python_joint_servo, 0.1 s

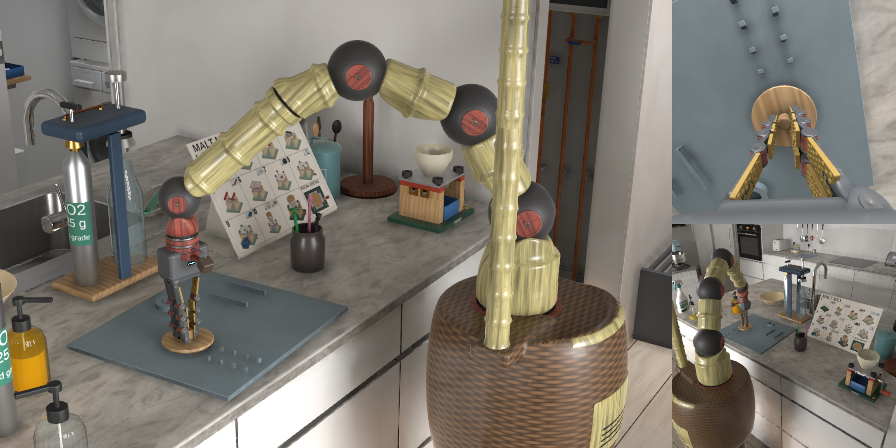R joints -38 29 29 74 0 48 48, 549 411 44, 0 0 -100, 18 98 0, 18. Torso joints 254. Base. Camera -794 1714 990, 56 -75 -36, -80 -60 0
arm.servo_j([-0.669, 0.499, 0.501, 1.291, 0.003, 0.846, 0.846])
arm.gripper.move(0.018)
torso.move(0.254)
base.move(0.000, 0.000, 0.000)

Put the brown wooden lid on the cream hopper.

arm.servo_j([-0.668, 0.491, 0.505, 1.298, 0.002, 0.836, 0.845])
arm.gripper.move(0.011)
